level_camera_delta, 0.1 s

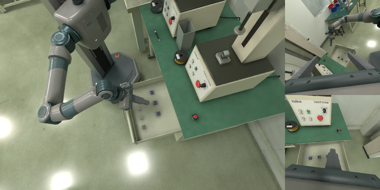R -70 807 285, 64 76 0, 0 1 -100, 0. L -5 479 742, -19 57 -80, -78 41 48, 128. Camera 1721, -10 92 38, 99 11 0

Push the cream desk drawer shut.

R450529473500502504500 L500500500
